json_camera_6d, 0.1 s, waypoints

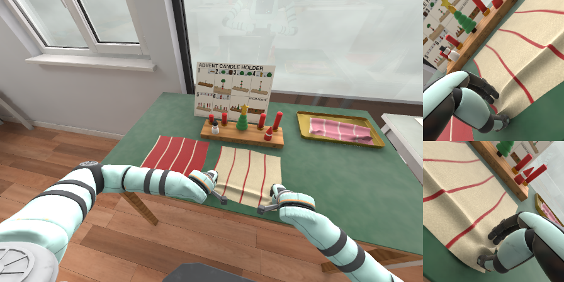R 226 219 576, 3 69 72, 25 -70 66, 30, tips 13 19 104, 17 61 105, 4 61 105. L 5 181 623, 4 69 72, -25 71 -66, 31, tips 13 -18 104, 18 -61 106, 3 -61 105. Base. Head 15 38. Camera 587, -4 -69 -72
{"right": {"position": [0.226, 0.219, 0.576], "rotation": [-0.968, -0.159, 0.196, 0.250, -0.704, 0.665], "gripper": 0.030, "thumb": [0.013, 0.019, 0.104], "index": [0.017, 0.061, 0.105], "middle": [0.004, 0.061, 0.105]}, "left": {"position": [0.005, 0.181, 0.623], "rotation": [0.966, 0.157, -0.204, -0.254, 0.706, -0.661], "gripper": 0.031, "thumb": [0.013, -0.018, 0.104], "index": [0.018, -0.061, 0.106], "middle": [0.003, -0.061, 0.105]}, "base": [0.000, 0.000, 0.000], "head": [0.263, 0.662]}

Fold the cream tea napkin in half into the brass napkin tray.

{"right": {"position": [0.226, 0.221, 0.578], "rotation": [-0.967, -0.157, 0.199, 0.251, -0.706, 0.662], "gripper": 0.000, "thumb": [0.015, 0.043, 0.096], "index": [0.017, 0.045, 0.101], "middle": [0.004, 0.054, 0.102]}, "left": {"position": [0.005, 0.184, 0.624], "rotation": [0.966, 0.159, -0.202, -0.254, 0.707, -0.660], "gripper": 0.000, "thumb": [0.015, -0.042, 0.097], "index": [0.017, -0.046, 0.101], "middle": [0.004, -0.053, 0.103]}, "base": [0.000, 0.001, 0.000], "head": [0.265, 0.662]}
